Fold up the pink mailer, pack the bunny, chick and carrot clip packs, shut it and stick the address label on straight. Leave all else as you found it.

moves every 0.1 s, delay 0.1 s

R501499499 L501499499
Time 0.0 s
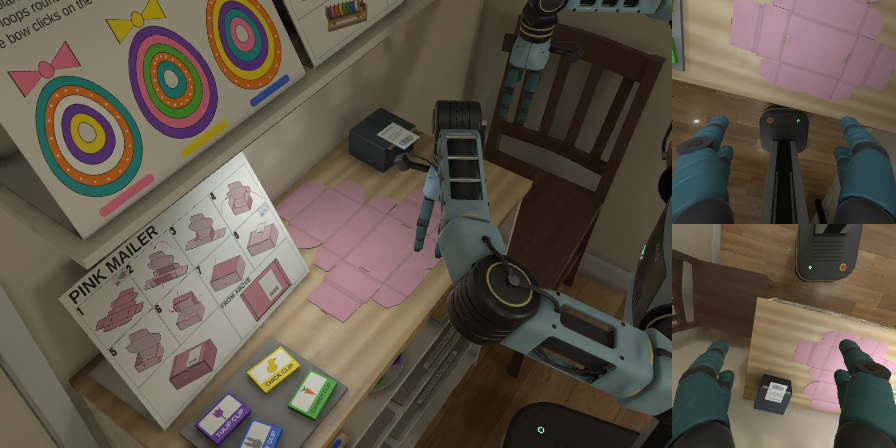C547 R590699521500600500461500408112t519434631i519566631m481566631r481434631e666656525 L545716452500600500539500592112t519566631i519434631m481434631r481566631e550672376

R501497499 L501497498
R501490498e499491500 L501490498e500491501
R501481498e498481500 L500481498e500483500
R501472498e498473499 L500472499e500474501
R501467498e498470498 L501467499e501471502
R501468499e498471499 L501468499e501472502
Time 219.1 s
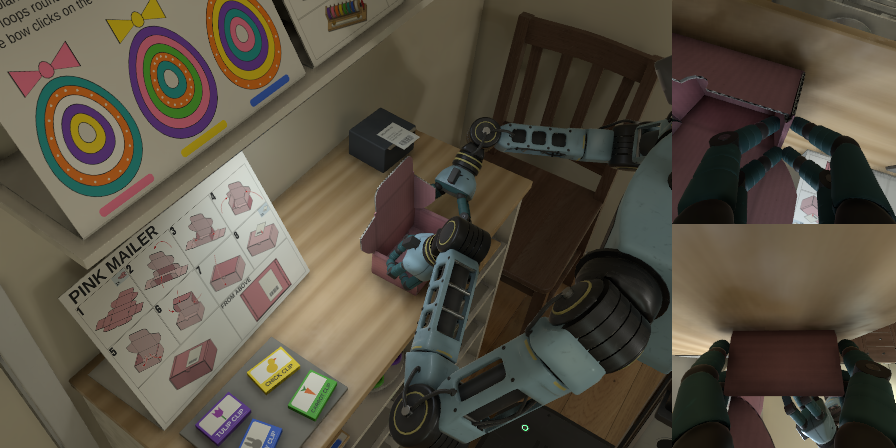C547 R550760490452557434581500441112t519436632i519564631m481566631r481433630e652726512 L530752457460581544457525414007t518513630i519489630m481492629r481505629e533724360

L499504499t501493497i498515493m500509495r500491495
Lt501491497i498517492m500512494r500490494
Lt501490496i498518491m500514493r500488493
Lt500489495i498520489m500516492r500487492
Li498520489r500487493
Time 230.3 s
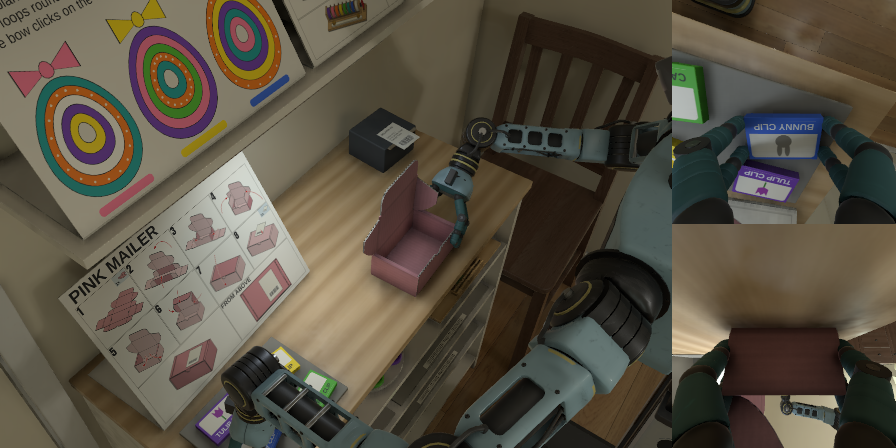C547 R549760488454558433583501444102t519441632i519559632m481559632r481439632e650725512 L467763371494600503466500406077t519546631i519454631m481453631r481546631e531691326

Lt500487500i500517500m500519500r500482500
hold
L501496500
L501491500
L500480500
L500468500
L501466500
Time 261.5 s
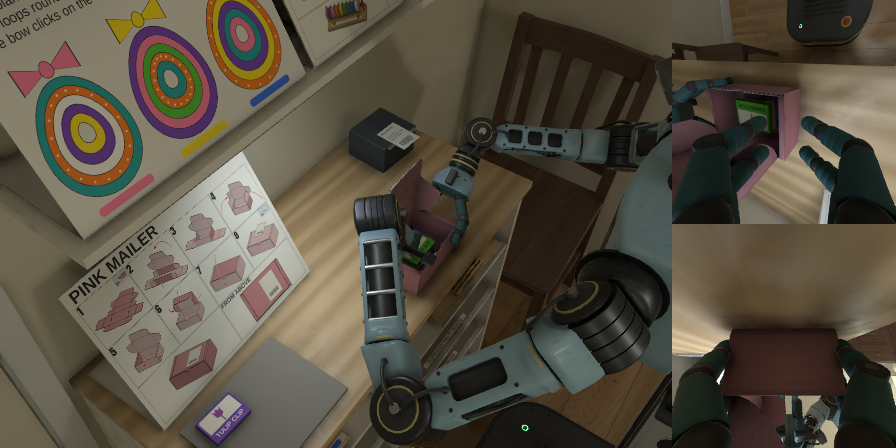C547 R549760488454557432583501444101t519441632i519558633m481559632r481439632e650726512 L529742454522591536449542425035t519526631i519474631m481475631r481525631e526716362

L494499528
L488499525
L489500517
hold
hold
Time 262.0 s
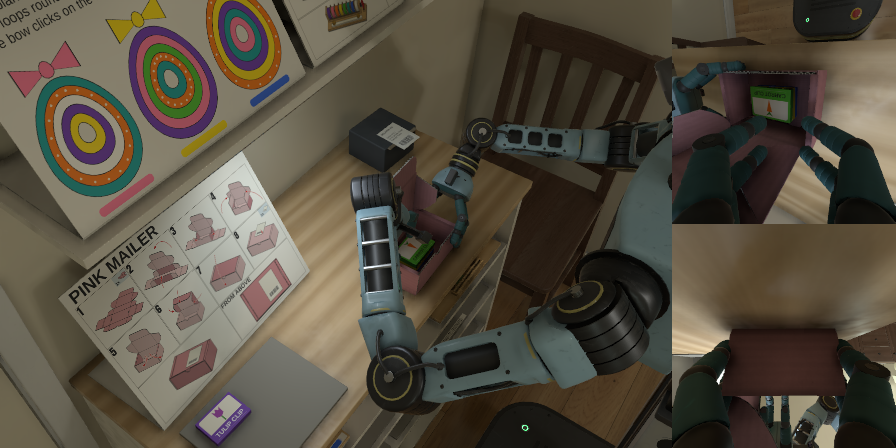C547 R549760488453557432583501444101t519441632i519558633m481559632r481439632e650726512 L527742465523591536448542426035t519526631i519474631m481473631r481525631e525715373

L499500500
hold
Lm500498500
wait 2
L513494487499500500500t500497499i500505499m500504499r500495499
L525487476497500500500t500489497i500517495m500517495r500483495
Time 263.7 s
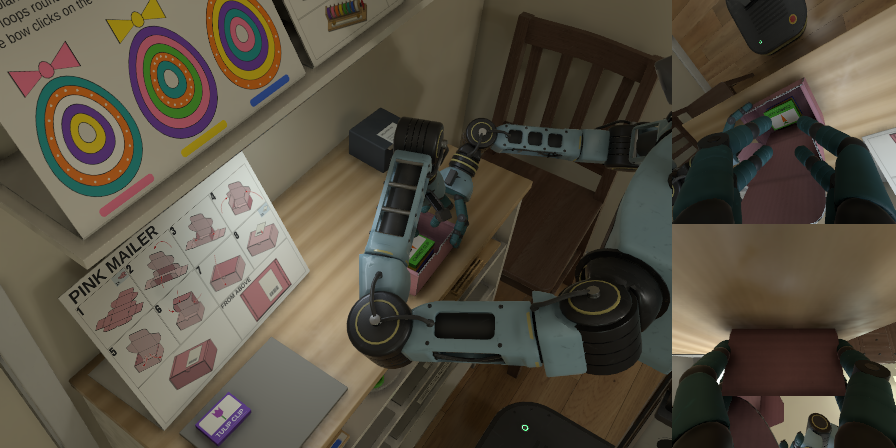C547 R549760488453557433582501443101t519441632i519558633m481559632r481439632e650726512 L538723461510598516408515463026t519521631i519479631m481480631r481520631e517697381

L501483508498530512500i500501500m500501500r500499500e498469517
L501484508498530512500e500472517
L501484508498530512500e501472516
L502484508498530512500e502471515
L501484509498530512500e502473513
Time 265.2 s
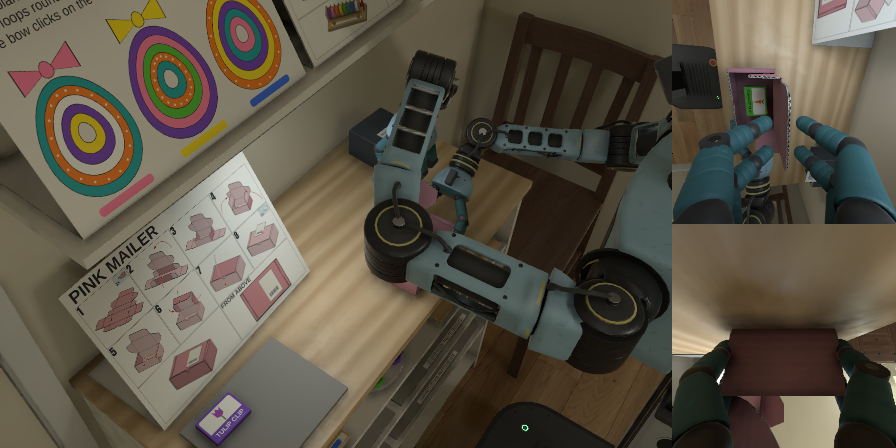C547 R549760488453557433582501443101t519441632i519558633m481559632r481439632e650726512 L529709479486599510419483555024t519520631i519480631m481480631r481519631e521672401

hold
L498509500t500498499i500503499m500504499r500496499
L496518502t500492497i500511496m500511496r500488496
L496525502t500496500i500504500m500504500r500496500
L498526501t500501500i500500501m500500501r500499500
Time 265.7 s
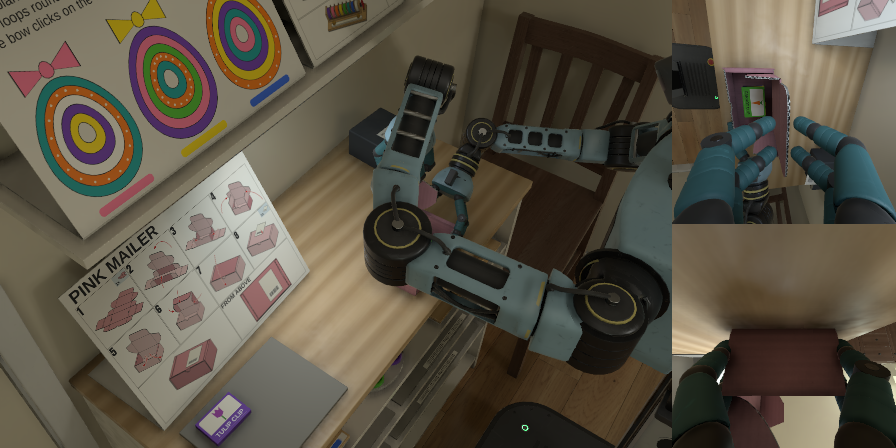C547 R549760488453557433582501443101t519441632i519558633m481559632r481439632e650726512 L528713479486598510418483555014t519515629i519486629m481486629r481513629e521673400

L499518500t500495499i500508498m500508498r500492497
L500510499t500499501i500500501m500499501r500502501
Rt501536503i499445497m499460502r499535504 Lt500495499i500508497m500508497r500493497
Lt500499501i500500502m500501502r500500502
Lt500497501i500501502
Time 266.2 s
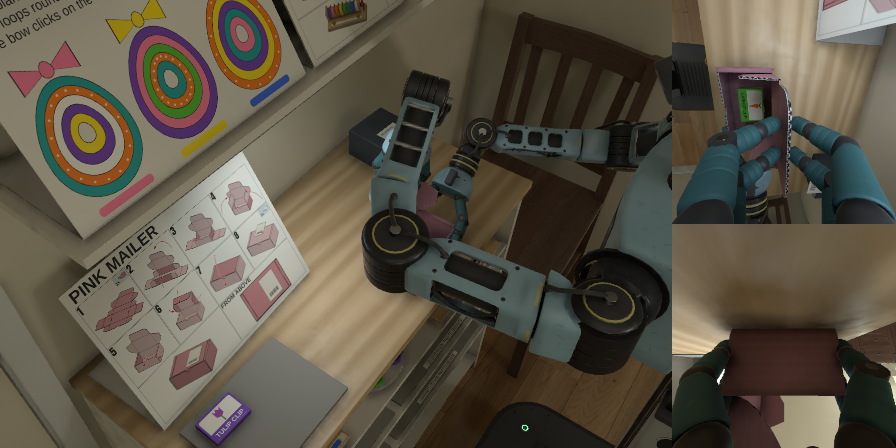C547 R549760488453557433582501443101t519441633i519558633m481559632r481439632e650726512 L528719480486598510418483555006t519512630i519490629m481490629r481509629e521676400

Li500500502m500496502r500505502
Lt500496501i500503501
Lt500495500i500505500m500497500
Lt500495500i500505500
Lt500496498i500507497m500507498r500493498
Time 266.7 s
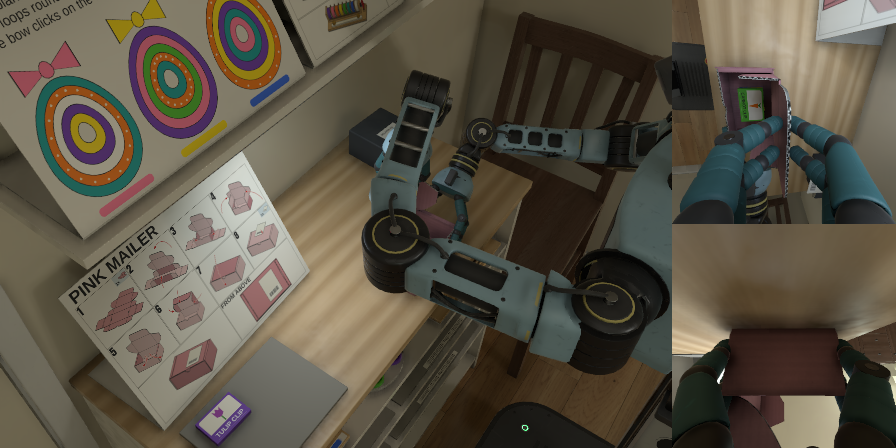C547 R549760488453557433583501443101t519441633i519558633m481559632r481439632e650726512 L528719480486598510418483555000t519508632i519492632m481487631r481514631e520676400

Lt500490494i500517491m500518492r500482493
Lt500483490i500526483m500526486r500474486
Lt500482489i500527482m500523486r500478487
L501499498501500501500t500483490i500526483m500522487
L504500496504500506500
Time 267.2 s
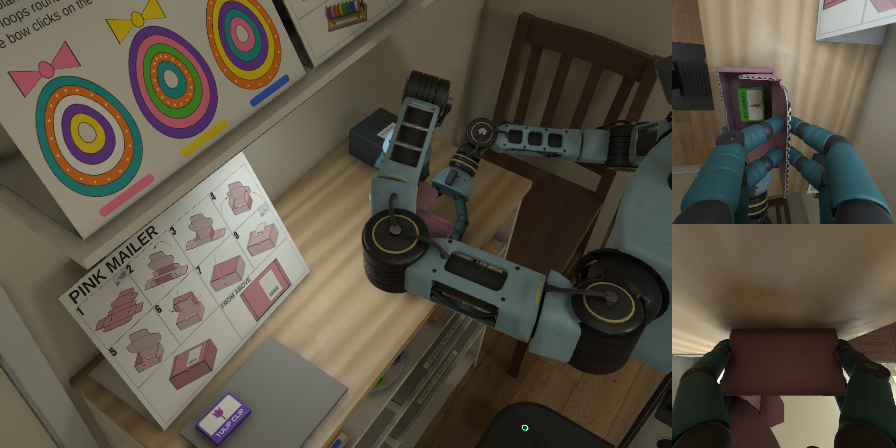C547 R549760488453557433583501444101t519441633i519558633m481559632r481439632e650726512 L528719480486598510418483555000t519507630i519494631m481493629r481507629e521677400

L508500493508500512500
L512501491511500517500t500483491
L513503490512500518500
L513504491512500518500
L511506492512500518500
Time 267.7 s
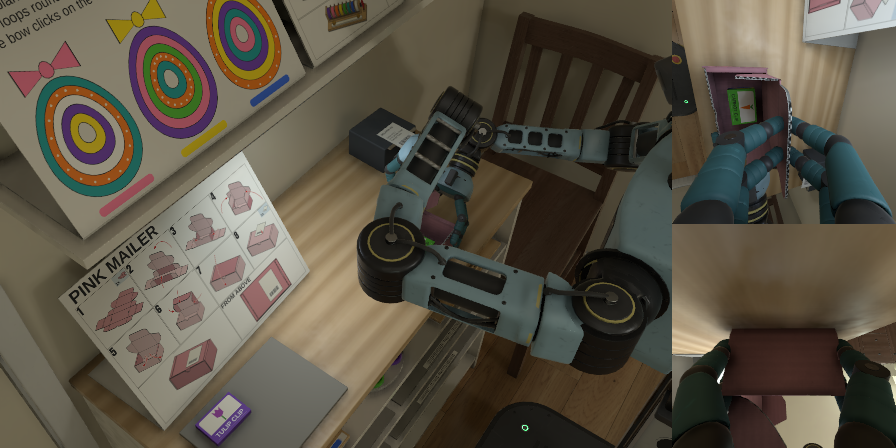C547 R549760488453557433583501444101t520441633i519558633m481559632r481439632e650726512 L531719477468592522424461551000t519507630i519494630m481494629r481507629e519676396

L510507493512500518500
L508509494512500518500
L507512496512500518500
L505514497512500519500i500524485m500520489
L504517499512499518500
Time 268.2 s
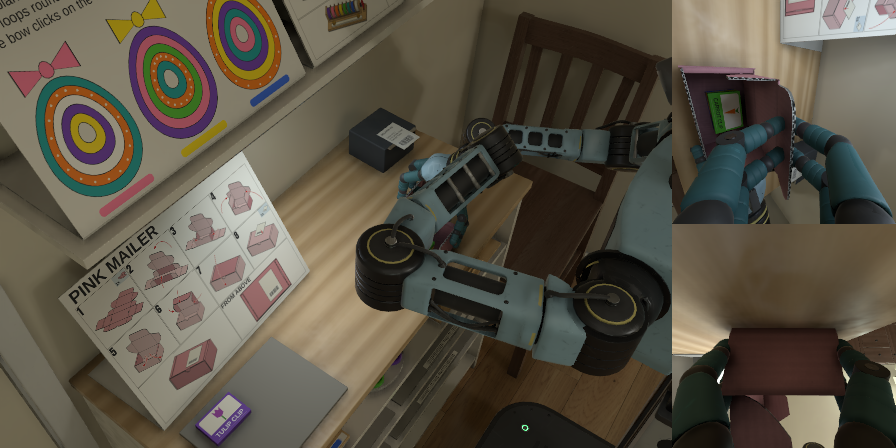C547 R549760488453558433583501444102t520441632i519558633m481559632r481439632e650726512 L535721474445575538438433542000t519508631i519495630m481495628r481508629e518677394

L502519501511499518500i500524485m500521488e505501513
L499523504511499518500e507496518
L497524506510500517500e509494521
L497518505507500512500e508497517
L499511503504500506500i500525483m500524485r500481489
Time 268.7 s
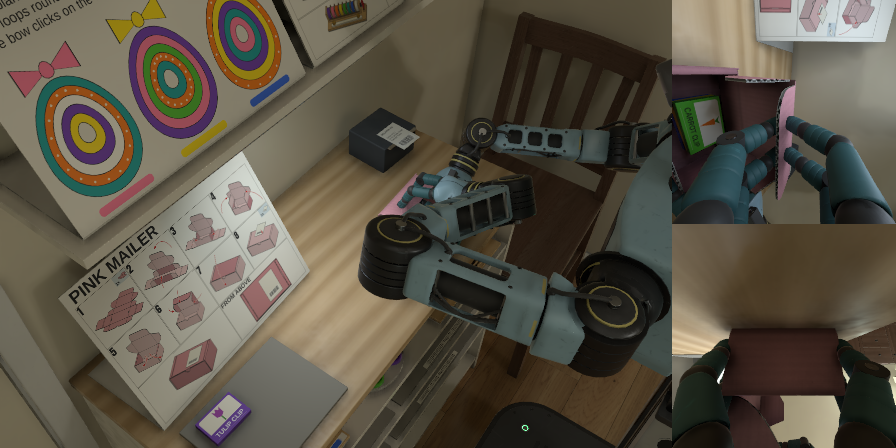C547 R549760488454558433583501443102t520441633i519558633m481559632r481439632e650726512 L534727475428550549459413528000t519507630i519494631m481493630r481506628e520677398

hold
L500505502t500484492i500527482m500526484r500482491
hold
L500504503
hold
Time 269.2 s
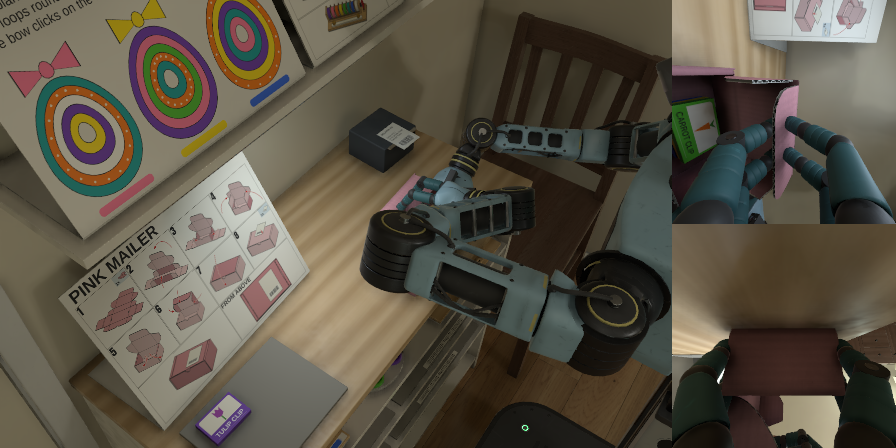C547 R549760488454558433582501443102t520441633i519558633m481559632r481439632e650726512 L534728475426545550462411526000t519507630i519494631m481493630r481506628e521676400

Lt500487494i500522486m500521487r500485493
L505508500499500498500t500495498i500509496m500509496r500494498e503499504
L509512497498500497500t500501500i500499500m500499500r500501500e504495507
Re500502498 L509514496t500503500i500497500m500497500r500503500e505492509
L506514498497499496500t500499500i500500499m500500499r500500499e505491509
L502513501497499496500t500499499i500499499m500499499r500500499e504492507
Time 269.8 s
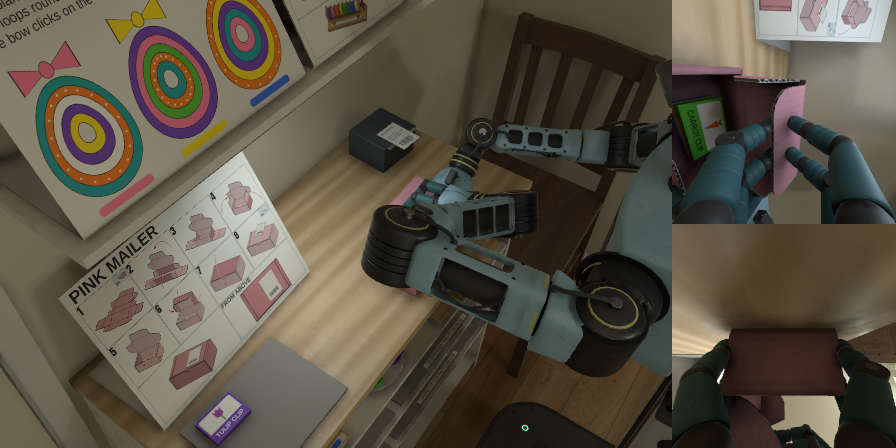C547 R549760488453558433582501443102t520441633i519558633m481559632r481439632e650726512 L536730474427547550461412526005t519512630i519491632m481489631r481510629e522675402

L501514501497500496500t499502499i500494499m500496499r500503500e503494505
L500515502497500496500t499513499i500481498m500483499r500517501
L499515503497500496500t499505500i500488499m500490500r500510502
L497513503t499512499i500486499m500487500r500518501
L495512503t499508499i500494500m500494500r500515500
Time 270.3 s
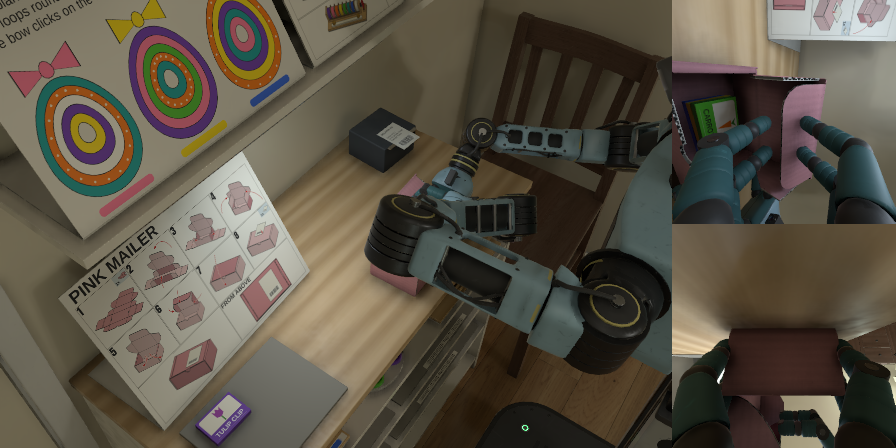C547 R549760488453558433582501443102t520441633i519558633m481559632r481439632e650726511 L537735474429551548458414528033t519526631i519477631m481477631r481524630e523673404

L495509503t499506499i500497500r500514500
Rt499536503 Lt499500500r500503500
Lt500489499i500515497m500515497r500483498
Lt500476495i500532488m500533488r500462490
Lt501466488i500544475m500544475r500450476
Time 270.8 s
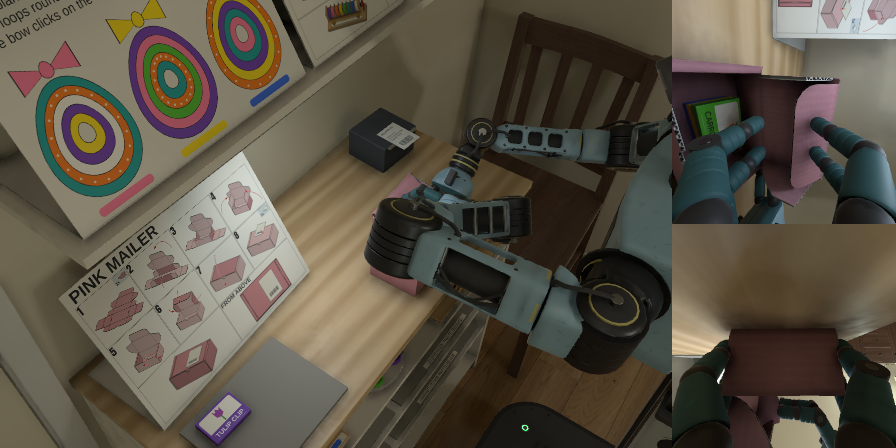C547 R549760488453558433582500443102t519441633i519558633m481559632r481438632e650726511 L536738474429552548457414529043t518533630i519474630m481474630r481534630e523674404

L499502500499500499500t500475490i500529483m500528483r500461480
Lt500518506i500472510m500473509r500521507
Lt500518507r500521507
Lm500476508r500520506
Lt500510502
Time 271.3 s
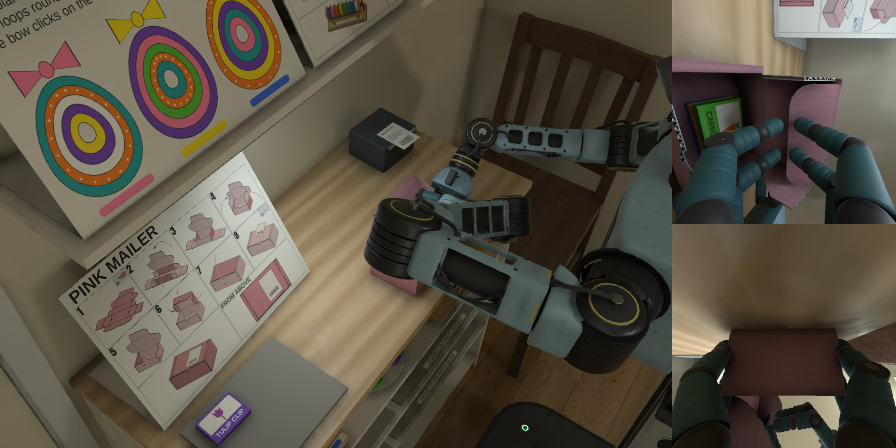C547 R549760488453558433582500443102t519441633i519558633m481559632r481438632e650726511 L536738474430553548456415529022t518522630i519485628m481483629r481519629e523674404

Lr500506501
Lr500502500
Lt500499500r500502500
hold
L502498498t500499500i500498500m500498500r500503501
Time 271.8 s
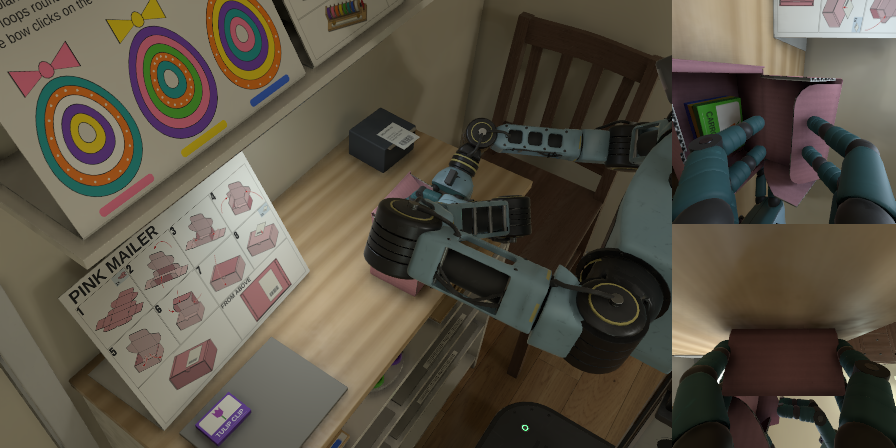C547 R549760488453558433582500443102t518441633i519558633m481559632r481438632e650726511 L536738474430553548456415529044t518532632i519472631m481472631r481528631e523674404

L512489492498500497500r500504501
L521479486496500494500t500501500i500497500m500497500r500505501
L524467484492500488500t500501499i500497500m500497500r500505500
L520461485488500483500t500502499r500502500
L514458490486500479500t500501500r500499500
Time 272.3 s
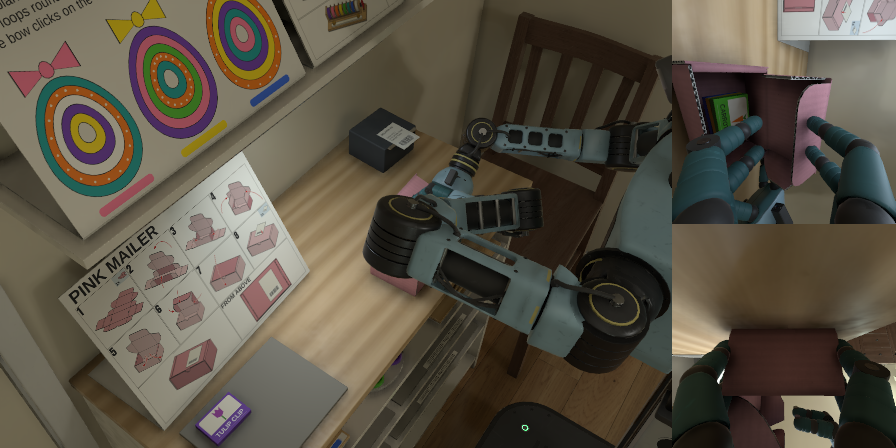C547 R549760488453558433582501443102t519441633i519558633m481559632r481439632e650726511 L541733471433559545451419533046t518531631i519469631m481469631r481533632e522671403

L506458495485500477500
L495463503484500476500
L483468511484500476500t500499500i500501500m500501500
L471474519484500476500t500493499i500511499m500511499r500489498
L465481523485500476500t500496500i500504500m500504500r500496499
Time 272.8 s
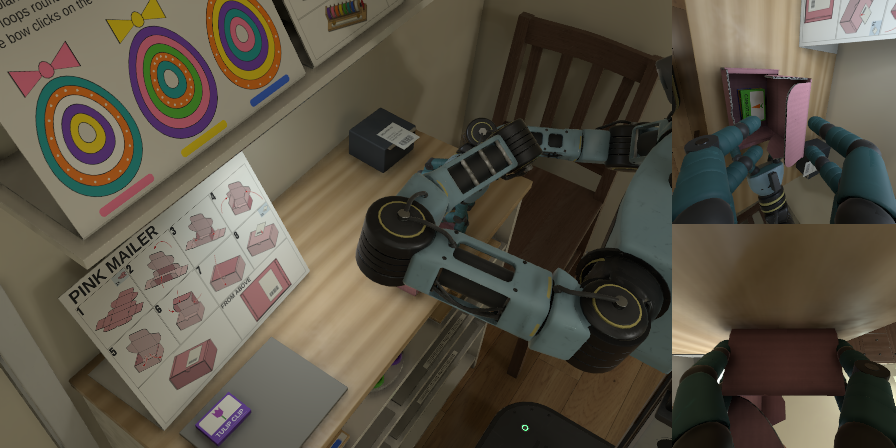C547 R549760488453557433582501443102t519441633i519558633m481559632r481439632e650726511 L543717470456585529430447548048t518532631i519468631m481468631r481532632e519665394

L464496523485500476500t500489498i500516496m500516496r500483496
L470509520487500477500t500501500i500498500m500498500r500502500
L481512512491500485500i500496501m500496501r500504501
L491507505
Lt500501501
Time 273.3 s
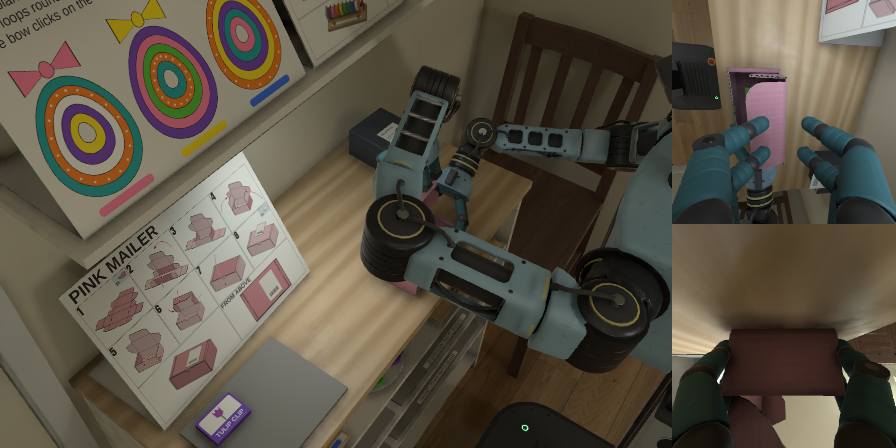C547 R549760488453557433582501443102t519441633i519558633m481559632r481439632e650726511 L530716478487599509418485555036t518527630i519475630m481475630r481525630e520668399

L500500499
L500500499501500500500
Lt500498500i500501500m500501500r500499500
L505499496503500504500t500497499i500504499m500504499r500496499
L513497490508500512500t500491498i500514497m500514497r500486497
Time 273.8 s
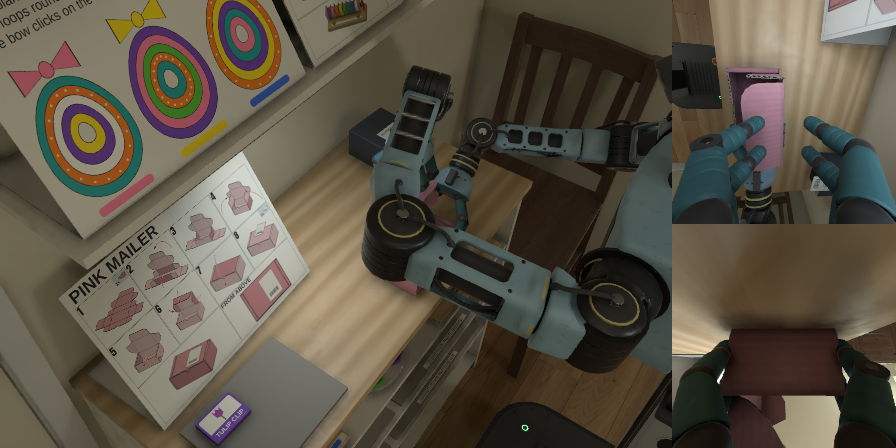C547 R549760488453557433582501443102t519441633i519558633m481559632r481439632e650726511 L530716479489599508418486555039t518528631i519472631m481472631r481528631e520669399

L520496485512500519500t500495500i500505500m500505500r500495500
L524495483514500522500t500496501i500503501m500503501r500497501e496486485
L525498482515500522500t500499500i500502500m500502500r500498500e499486490
L525501483515500522500t500491497i500514496m500515496r500486496
L524507484515500522500t500495498i500506498m500507498r500494498
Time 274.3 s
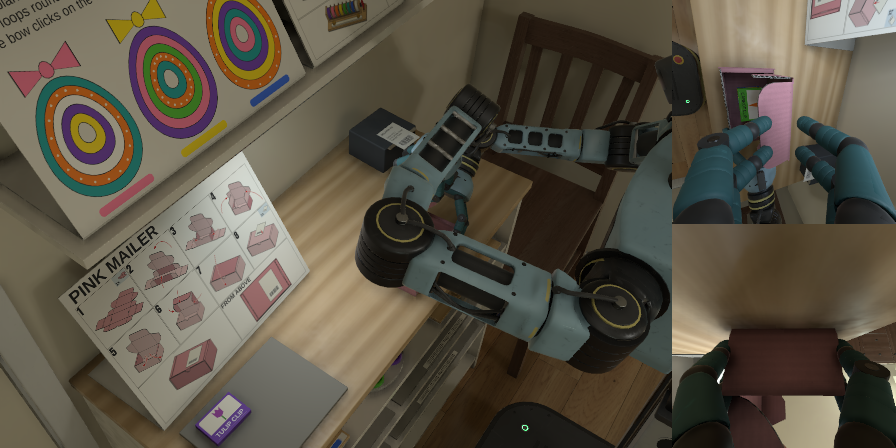C547 R549760488453557433582501443102t519440633i519558633m481559632r481439632e650726511 L537715474465591524425458551025t518521631i519480631m481480631r481520631e519665394

L523512485514500522500t500491498i500512496m500512496r500488496
L516519489514500521500t500505503i500492503m500492503r500507503
L506526496513500519500t500506502
L492526505510500515500m500490503
L480521513t500500501i500499501m500498501r500502501
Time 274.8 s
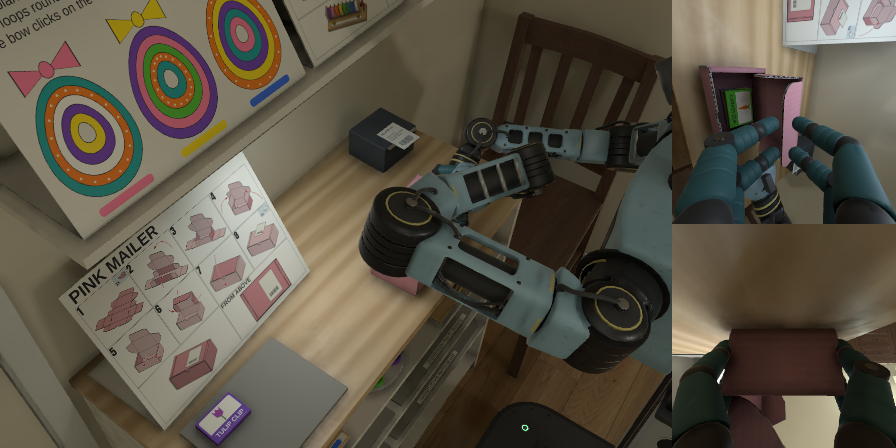C547 R549760488453557433582501443102t519440633i519558633m481559632r481439632e650726511 L544720469440568541443427538017t518518631i519484630m481485630r481515630e521664398

L478512513t500496500i500504500m500505500r500496500
L484506508t500495500i500505500m500505500r500495500
Lt500494500i500505500m500505500r500495500
Lt500495500i500505500m500505500r500495500
Lt500495500i500505500m500505500r500495500
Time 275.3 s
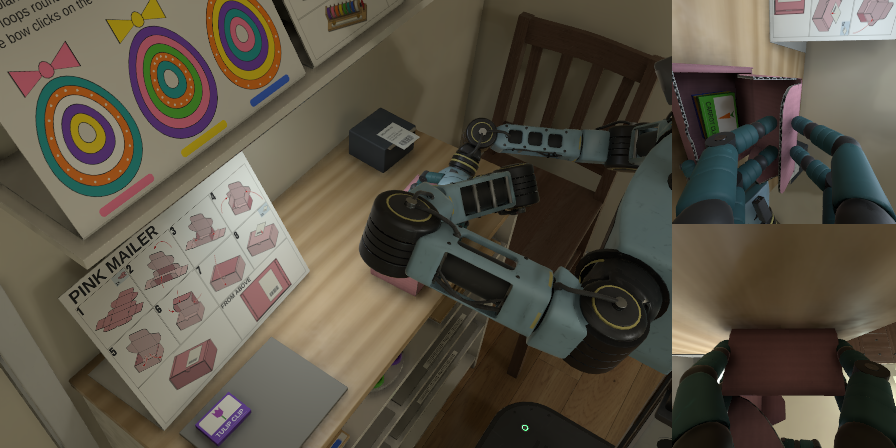C547 R549760488453557433582501443102t519441633i519558633m481559632r481439632e650726511 L537726473435562544449421534012t518514631i519486631m481486631r481514631e521667399

Lt500500499i500505500m500505500r500495500
L500500500t500501500i500505500m500505500r500495500
Li500505500m500501500r500499500
Li500501499m500502499r500498499
Lt500492497i500511494m500513494r500487494
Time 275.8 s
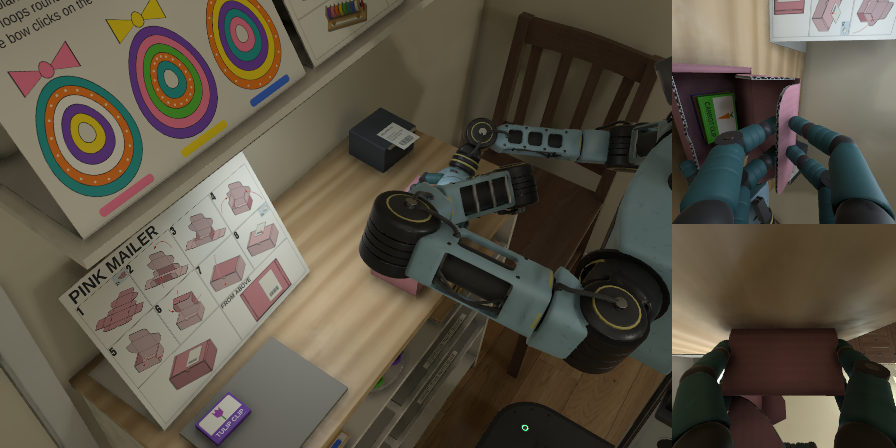C547 R549760488453557433582501443102t519440633i519558633m481559632r481439632e650726511 L537726473435562544449421534004t518512631i519492631m481491632r481510632e521667399

Lt500485493i500521488m500523487r500476487
Lt500482491i500525484m500527483r500471483
L499499500497500497500t500484492
L498497501493500491500
Ri499445497m499461502r499535504 L497494501490500485500r500473484
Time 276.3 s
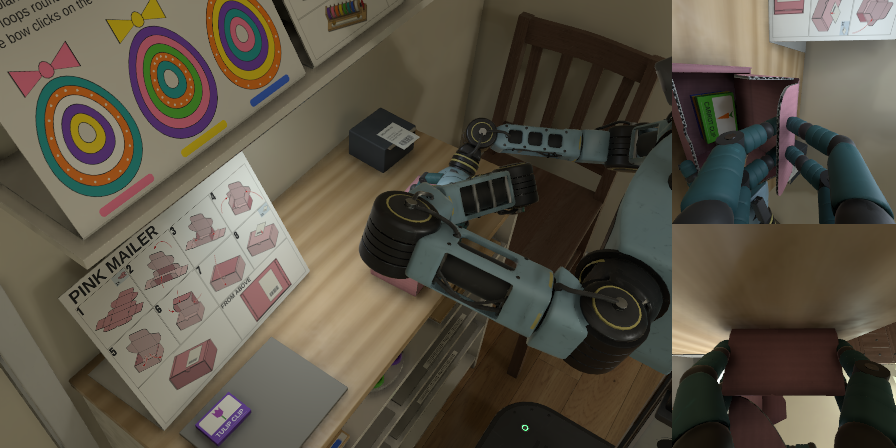C547 R549760488453557433582501443102t519440632i519558633m481559632r481439632e650726511 L537726473435562544449422535000t518509630i519495630m481494630r481508631e521667399

L497493502488500482500e496494489
L496493502487500481500
L496494503487500481500
L495494503487500481500
L495495503488500481500
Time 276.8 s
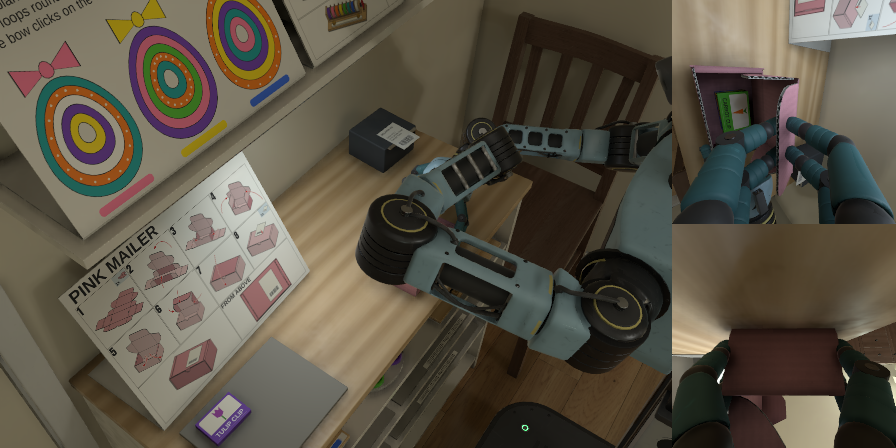C547 R549760488453558433583501444102t519440633i519558633m481559632r481439632e650726511 L536723474452581532432442545000t518509630i519494630m481494630r481508631e519665395

L494495503488501481500
L494495504487501481500
L494495504487501481500
L494496504487500481500
L494497504487500481500
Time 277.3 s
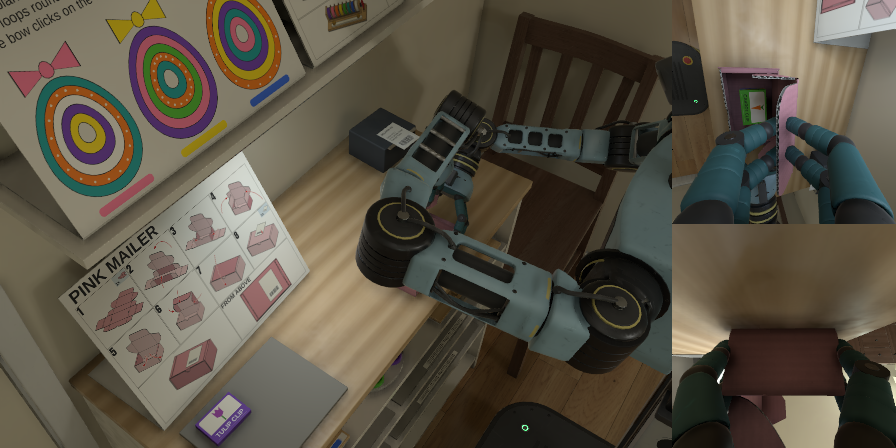C547 R549760488453558433582501443102t519440633i519558633m481559632r481439632e650726511 L534721475476596516421471554000t518508629i519494630m481494630r481508631e519666395

L493497504488500481500
L495498503490501485500
hold
L500501500497501496500
hold
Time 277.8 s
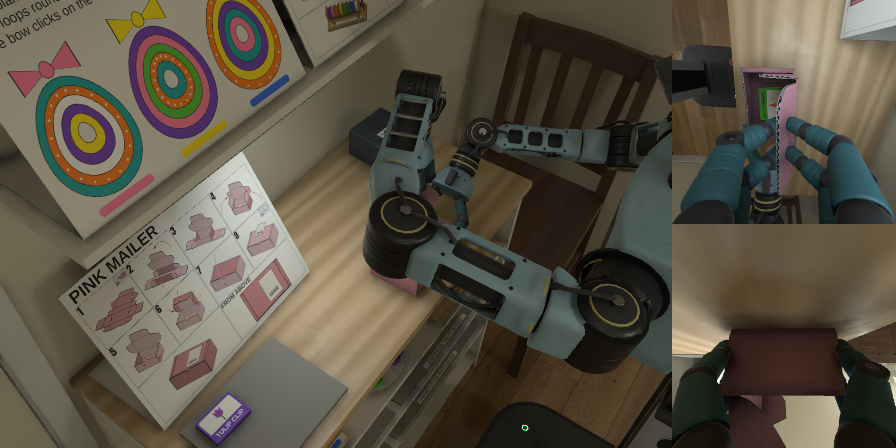C547 R549760488453558433582501443102t519441633i519558633m481559632r481439632e650726511 L532719477499600501417498556000t519508629i519494630m481494630r481508631e521668401

hold
L500501499500500500500
L501501499501500501500t500482490i500530478m500531477r500467477
Rt500536503i499445497m499461502r499535504 L503502498504500506500t500476485i500538468m500539467r500460466
Ri499445497m499461502r499535504 L505503497507500511500t500475484i500539466m500540465r500459464
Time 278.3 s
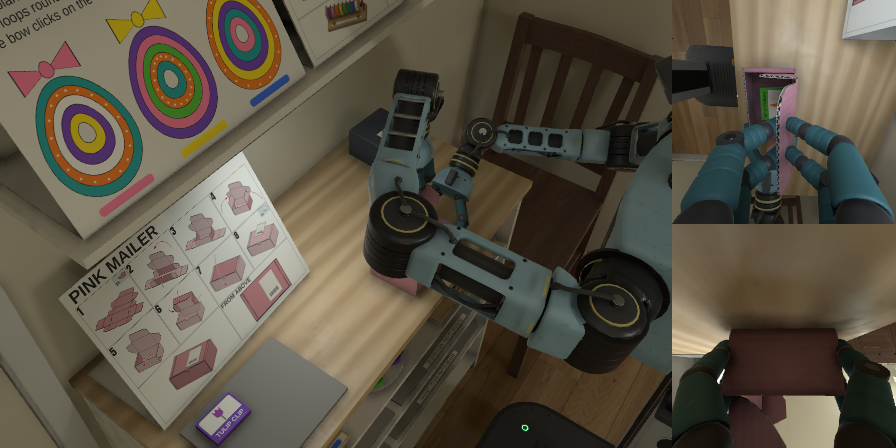C547 R549760488453558433582501443102t519440633i519558633m481559632r481439632e650726511 L532719477499600501417499556000t519508629i519495630m481494630r481508630e521668401

Ri499445497m499461502r499535504 L506505495509501514500m500540464
Ri499445497m499461502r499535504 L507505495510501515500
Ri499445497m499461502r499535504 L506506495510500515500
Ri499445497m499461502r499535504 L506506496510500516500
Ri499445497m499462502r499535504 L506507496510500516500
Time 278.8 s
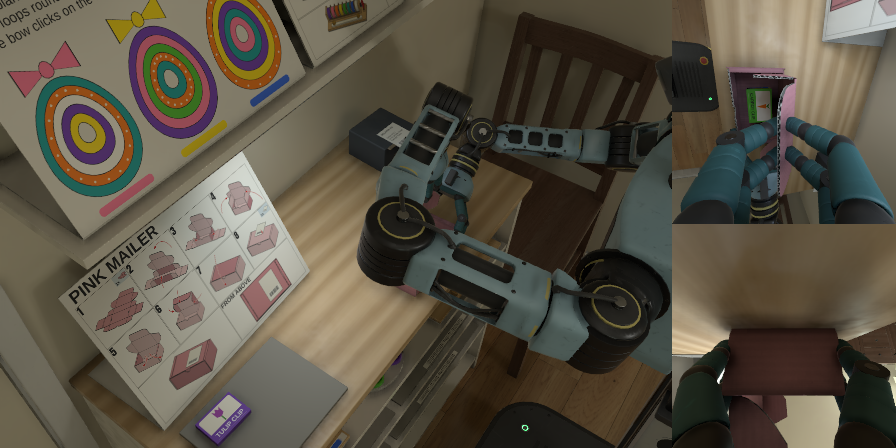C547 R549760488453558433582501443102t519440632i519558633m481559632r481439632e650726511 L534720475479597515420474554000t519508629i519495630m481495630r481507630e519666396

Ri499445497m499462502r499535504 L506507496510500516500t500482490i500530478m500531477r500468478
Ri499445497m499462502r499535504 L505506497508501512500t500495497i500510495m500510495r500490495
Ri499445497m499462502r499535504 L503504499505500508500t500501500i500499500m500499500r500501500e501495500
Ri499445497m499462502r499535504 L501503500t500503500i500497500m500497500r500503500
Ri499445497m499461502r499535504 L500502500501500502500t500505500i500494500m500494500r500505500
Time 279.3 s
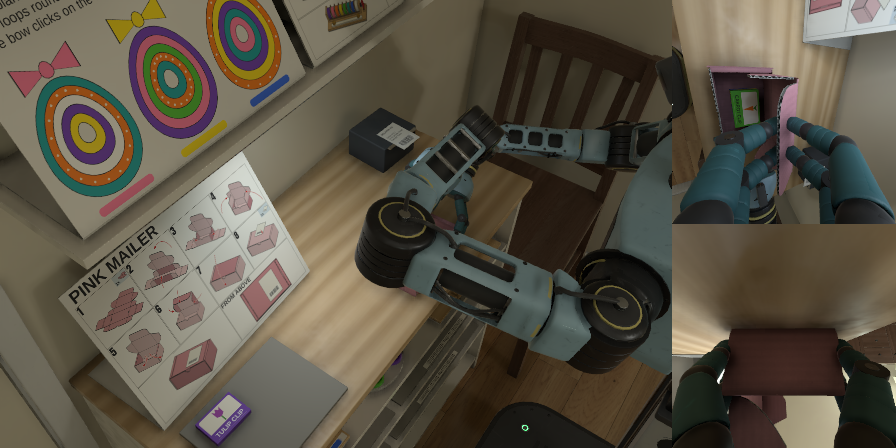C547 R549760488453558433582501443102t519441633i519558633m481559632r481439632e650726511 L535722475462589526426454549001t519510629i519493630m481492631r481509630e519665394

Ri499445497m499461502r499535504 Lt500513501i500485500m500485500r500513500
Ri499445497m499461502r499535504 Lr500513500
Ri499445497m499461502r499535504 Lt500506501i500491500m500491500r500508500
Ri499445497m499462502r499535504 L500499499t500501501i500497501m500497500
Ri499445497m499462502r499535504
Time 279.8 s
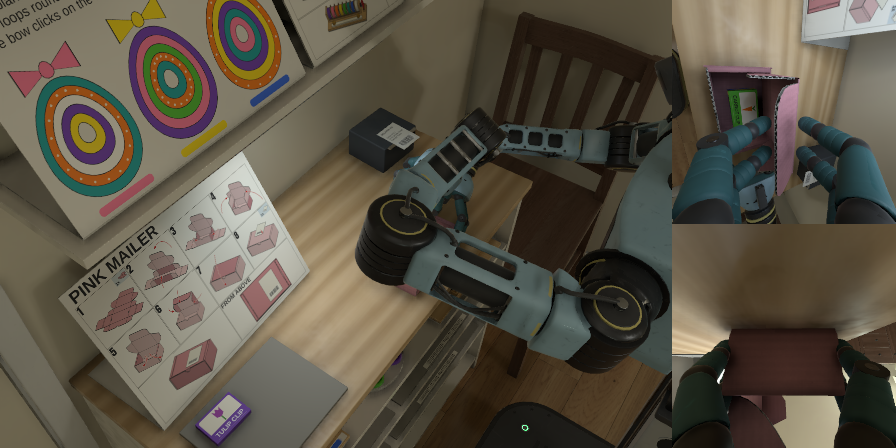C547 R549760488453557433582501443102t519441633i519558633m481559632r481439632e650726511 L535722475461588527427453549027t519522631i519479631m481478631r481522631e519664394

Ri499445497m499462502r499535504
Ri499445497m499461502r499535504
Ri499445497m499462502r499535504 Lr500500501
Ri499445497m499462502r499535504
Ri499445497m499462502r499535504
Ri499445497m499462502r499535504
Ri499445497m499462502r499535504 Lt500501500i500498500m500499500r500501500
Ri499445497m499462502r499535504 L504497496499500499500t500503500i500497500m500497500r500502500
Ri499445497m499462502r499535504 L510491492498500497500t500501500i500499500m500499500r500501500
Ri499445497m499462502r499535504 L512484491496500493500t500505500i500495500m500495500r500505500
Ri499445497m499462502r499535504 L510479493493500490500
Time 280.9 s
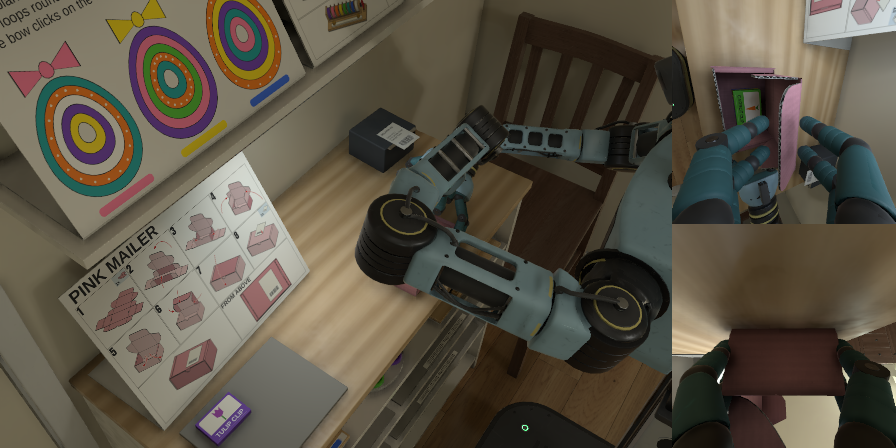C547 R549760488453557433582501443102t519441633i519558633m481559632r481439632e650726511 L537721474463589526426455550031t519524631i519477631m481476631r481524631e519664394

Ri499445497m499462502r499535504 L501479498491500487500
Ri499445497m499462502r499535504 L492480505489500485500
Ri499445497m499462502r499535504 L484487510490500485500
Ri499445497m499462502r499535504 L480497513492500487500
Ri499445497m499462502r499535504 L480508512494500490500
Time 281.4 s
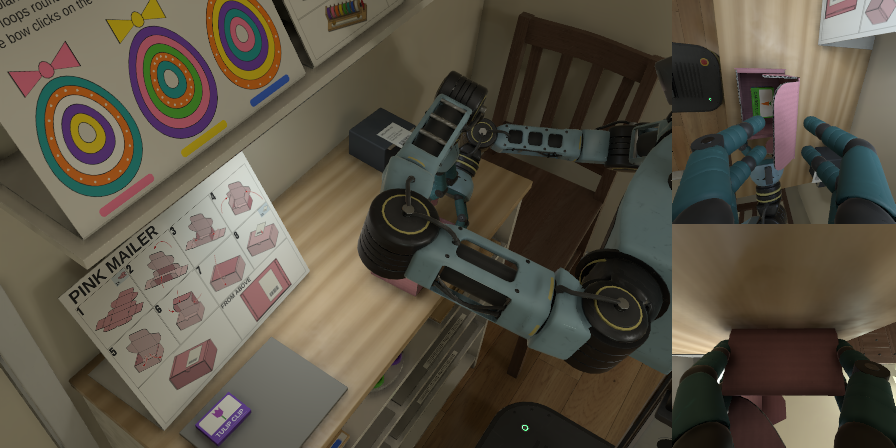C547 R549760488453557433582501443102t519441633i519558633m481559632r481439632e650726511 L536713474481597513419477555039t519528631i519472631m481472631r481528631e520662395

Ri499445497m499462502r499535504 L482515510496500494500t500499500r500499500
Ri499445497m499462502r499535504 L491520505498500497500
Ri499445497m499462502r499535504 L500522499i500501500m500501500
Ri499445497m498462502r499535504 L506524496
Ri499445497m498462502r499535504 L507525495t500499500m500500501r500498499
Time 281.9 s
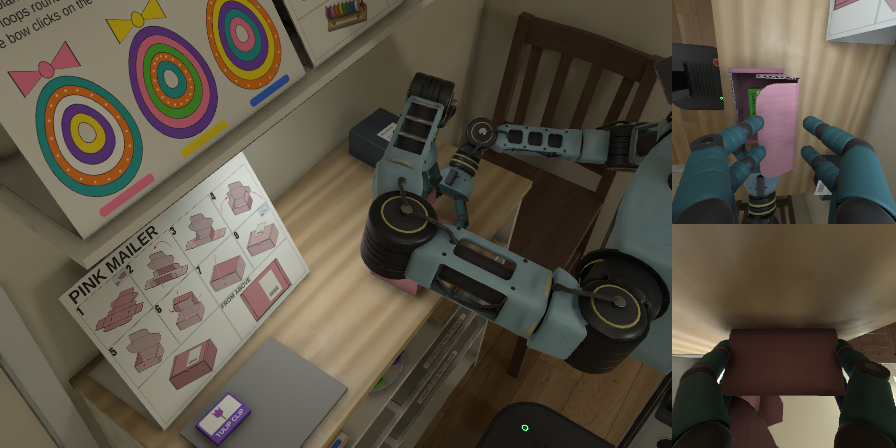C547 R549760488453558433582501443102t519441633i519558633m481559632r481439632e650726511 L532720477488599508418486556039t519527631i519472631m481472631r481527632e521667399

Ri499445497m498462502r499535504 L505526496t500497499i500506498m500505499r500494498
Ri499445497m498462502r499535504 L504526496t500494499i500510498m500509498r500490498
Ri499445497m498462502r499535504 L506524494i500508498m500508498r500493498
Ri499445497m498462502r499535504 L513525492t500499500i500504499m500504499r500498500
Ri498445497m498462502r499535504 L515531491t500503501i500499500m500499500r500504501
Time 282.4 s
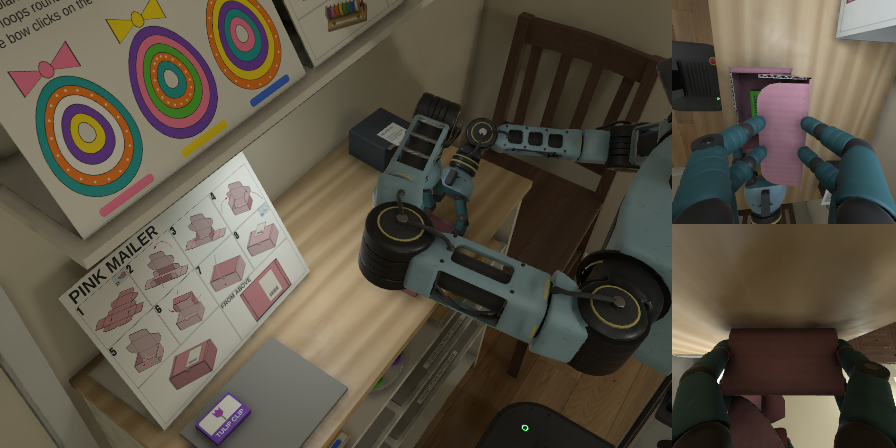C547 R549760488453558433582501443102t519440632i519558633m481558632r481438632e650726511 L534727475486599510418483555035t519524630i519473631m481473631r481523629e520670397

Ri498445497m498462502r499535504 L515537491t500505502i500499500m500499500r500505502
R498502502500500500500i498446497m498463502r499535504 L498502502500500500500r500507503
Rt500538503i499447497m498464502r499536504 L492499506t500509504m500502500r500510505
Ri499448497m498465502r499536504 Lt500511505i500503500m500504500r500512506
Ri499447497m499464502r499536504 Lt500508503i500502500m500502500r500509504
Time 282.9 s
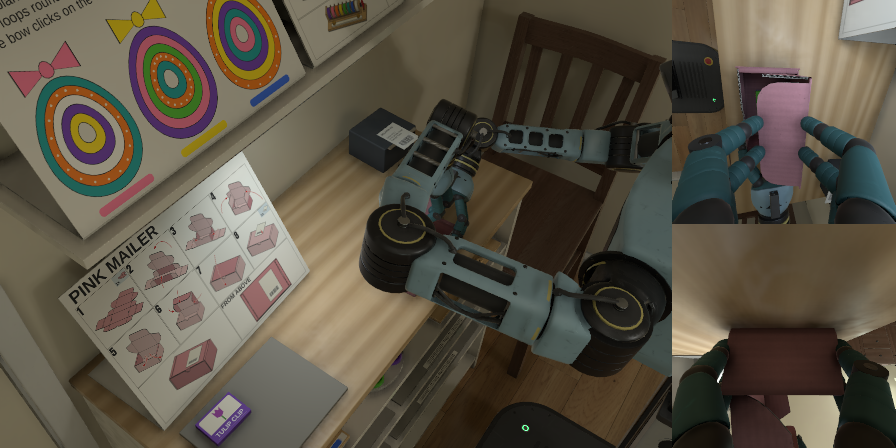C547 R549760488454559434582501443102t520440632i519557633m481558633r481438631e649726512 L537728474483598511419479555039t519526630i519471631m481472631r481525630e519670396

Ri499446497m499463502r499535504 Lt499506502i500501500m500501500r500507503
Ri499446497m499463502r499535504 L499505500
Ri499447497m499463502r499535504 Lt499501500r500503501
Ri499446497m499463502r499535504 Lr500501500
Ri499446497m499463502r499535504 Lt500501499i500497500r500502499
Ri499446497m499463502r499535504 L499503500t500498499i500503499m500504499r500497499
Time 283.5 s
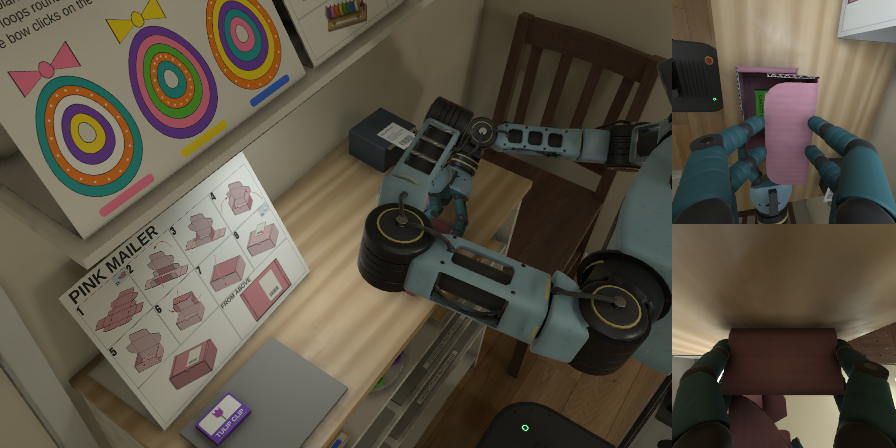C547 R549760489454559434582501443102t520440632i519557633m481558633r481438631e649726512 L536727474484598512419480555044t518533632i519472631m481473631r481532632e519670396

Ri499446497m499464502r499535504 L500495500498500497500i500502500m500502500
Ri499446497m499464502r499535504 L500485500497500496500i500499500m500498500r500498500
L500477500497500496500i500497500m500496500r500499500
L499472500t500498500i500501500m500501500r500499500
L497472501498500498500t500493499i500511498m500511498r500489498
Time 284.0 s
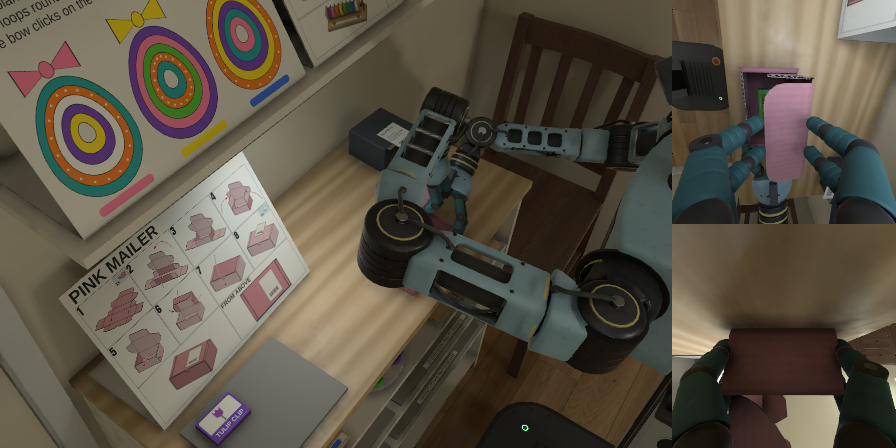C547 R549760489453558434582501443102t520440632i519557633m481558633r481438631e650726512 L536723474487599509418484555044t518531631i519471631m481471631r481530631e519668397

L493476503498500498500t500493498i500513497m500513497r500488497
L487485508t500495500i500502500m500502500r500496500
L484495510499500498500t500490498i500512497m500512497r500487497
L488500508t500481494i500525490m500525490r500474490
Lt500502501i500495502m500495502r500504501
